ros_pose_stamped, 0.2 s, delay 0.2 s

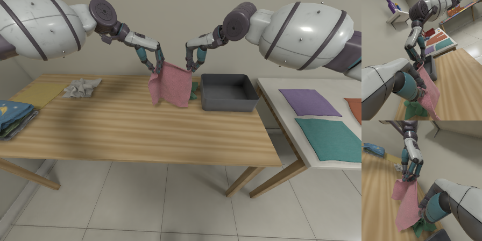R 805 -54 1086, 13 14 -98, 68 71 19, 0, tips 19 52 151, 26 71 157, 6 59 152. L 801 116 1081, 4 -17 -98, -27 95 -18, 0, tips 15 -51 153, 29 -66 155, 4 -68 157. Base. Head 0 49. Camera 211 0 1396, 66 0 -75, 0 -100 0
right_pose: {position: {x: 0.8049, y: -0.0543, z: 1.0856}, orientation: {x: 0.369, y: 0.925, z: 0.087, w: 0.034}}
right_gripper: {position: 0.0000}
right_thumb: {thumb_x: 0.0194, thumb_y: 0.0522, thumb_z: 0.1514}
right_index: {index_x: 0.0258, index_y: 0.0710, index_z: 0.1568}
right_middle: {middle_x: 0.0061, middle_y: 0.0592, middle_z: 0.1524}
left_pose: {position: {x: 0.8007, y: 0.1156, z: 1.0809}, orientation: {x: -0.138, y: 0.987, z: -0.088, w: 0.010}}
left_gripper: {position: 0.0000}
left_thumb: {thumb_x: 0.0155, thumb_y: -0.0513, thumb_z: 0.1527}
left_index: {index_x: 0.0293, index_y: -0.0662, index_z: 0.1550}
left_middle: {middle_x: 0.0037, middle_y: -0.0683, middle_z: 0.1573}
base: {forward: 0.0000, left: 0.0000, turn_left: 0.000}
head: {pan: -0.001, tilt: 0.851}

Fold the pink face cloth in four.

right_pose: {position: {x: 0.8159, y: -0.0458, z: 1.0840}, orientation: {x: 0.394, y: 0.915, z: 0.085, w: 0.034}}
right_thumb: {thumb_x: 0.0242, thumb_y: 0.0745, thumb_z: 0.1414}
right_index: {index_x: 0.0290, index_y: 0.0429, index_z: 0.1459}
right_middle: {middle_x: 0.0068, middle_y: 0.0531, middle_z: 0.1494}
left_pose: {position: {x: 0.8119, y: 0.1266, z: 1.0806}, orientation: {x: -0.093, y: 0.992, z: -0.088, w: 0.006}}
left_gripper: {position: 0.0005}
left_thumb: {thumb_x: 0.0251, thumb_y: -0.0795, thumb_z: 0.1409}
left_index: {index_x: 0.0287, index_y: -0.0457, index_z: 0.1457}
left_middle: {middle_x: 0.0063, middle_y: -0.0518, middle_z: 0.1498}
base: {forward: 0.0000, left: 0.0001, turn_left: 0.000}
